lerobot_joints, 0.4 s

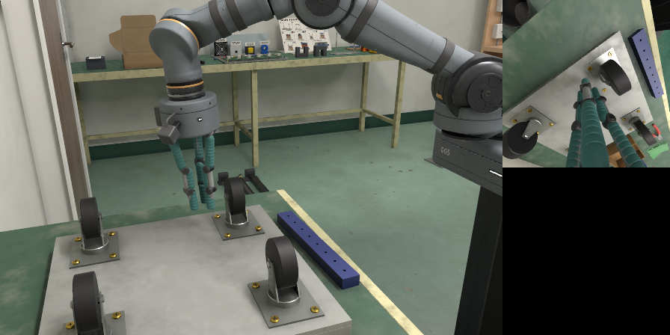R joints -25 45 54 59 -26 85 35, 633 -97 864, -8 1 -100, -98 -18 7, 20. Torso joints 696. Base. Camera 754 651 1215, -26 -90 -36, -96 29 -2
{"j1.pos": -24.7, "j2.pos": 44.8, "j3.pos": 53.7, "j4.pos": 58.7, "j5.pos": -25.7, "j6.pos": 85.3, "j7.pos": 35.5, "grip.pos": 15, "t1.pos": 695.7, "forward.pos": 0.0, "left.pos": 0.0, "turn_left.pos": 0.0}

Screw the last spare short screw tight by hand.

{"j1.pos": -27.4, "j2.pos": 42.8, "j3.pos": 49.8, "j4.pos": 66.5, "j5.pos": -23.9, "j6.pos": 76.0, "j7.pos": -0.6, "grip.pos": 15, "t1.pos": 695.7, "forward.pos": 0.0, "left.pos": -0.1, "turn_left.pos": 0.0}
